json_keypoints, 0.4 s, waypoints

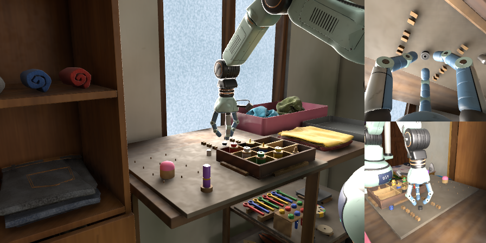R 515 -258 57, 0 0 -100, 36 93 0, 34, tips 0 -25 147, 22 13 147, -21 13 146. Base. Camera 1 731 366, 57 -79 -23, -81 -59 -2
{"arm": {"points": [514.8, -258.5, 177.0, 505.0, -283.5, 57.0, 524.6, -233.3, 57.0], "thumb": [0.0, -24.8, 146.7], "index": [21.9, 12.8, 146.8], "middle": [-21.2, 12.6, 146.3]}, "base": [0.0, 0.0, 0.000]}

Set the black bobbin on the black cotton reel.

{"arm": {"points": [515.1, -258.0, 173.0, 506.3, -283.4, 53.1, 525.8, -233.3, 53.0], "index": [21.8, 12.8, 146.9], "middle": [-20.9, 12.5, 146.2]}}
